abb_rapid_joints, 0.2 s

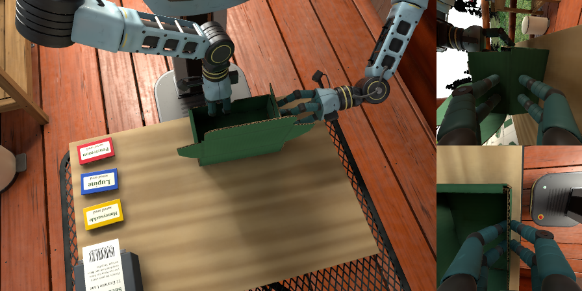R joints 117 17 -120 124 -87 60 102, 345 -28 792, 13 0 -99, -99 2 -13, 0, tips 19 -5 130, 19 7 131, -19 6 130, -19 -6 130. L joints 83 66 -116 100 1 54 58, 416 127 820, -3 -98 -17, 0 17 -98, 29, tips 18 23 131, 19 -23 131, -19 -22 131, -19 23 131. Torso joints 565. Base. Camera 773 -133 1560, -39 10 -92, 24 97 0
T_ROB_R: MoveAbsJ [117.4,17.0,-120.4,123.9,-86.6,59.7,101.8], vmax, fine, tool0;
T_ROB_R: g_MoveTo 0.0;
T_ROB_R: Set_thumb [18.6,-5.2,129.8];
T_ROB_R: Set_index [18.6,7.0,130.6];
T_ROB_R: Set_middle [-18.6,6.3,130.1];
T_ROB_R: Set_ring [-18.6,-5.9,130.3];
T_ROB_L: MoveAbsJ [82.7,66.2,-116.4,100.3,1.0,54.3,58.1], vmax, fine, tool0;
T_ROB_L: g_MoveTo 29.4;
T_ROB_L: Set_thumb [18.4,22.9,130.9];
T_ROB_L: Set_index [18.6,-22.7,131.0];
T_ROB_L: Set_middle [-18.6,-22.4,130.8];
T_ROB_L: Set_ring [-18.6,22.7,130.8];
Set_torso [565.4];
Set_base [0.0,0.0,0.0];

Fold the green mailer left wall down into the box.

T_ROB_R: MoveAbsJ [117.3,17.1,-120.6,123.9,-86.8,59.5,101.6], vmax, fine, tool0;
T_ROB_R: Set_thumb [18.6,18.9,114.8];
T_ROB_R: Set_index [18.6,-31.0,100.5];
T_ROB_R: Set_middle [-18.6,-29.7,102.1];
T_ROB_R: Set_ring [-18.6,30.6,99.8];
T_ROB_L: MoveAbsJ [99.9,67.0,-124.7,109.7,-20.8,43.5,82.7], vmax, fine, tool0;
T_ROB_L: g_MoveTo 28.9;
T_ROB_L: Set_thumb [18.3,22.3,131.1];
T_ROB_L: Set_index [18.6,-22.3,131.1];
T_ROB_L: Set_middle [-18.6,-22.2,130.4];
T_ROB_L: Set_ring [-18.6,23.1,130.3];
Set_base [-0.1,-0.2,0.0];
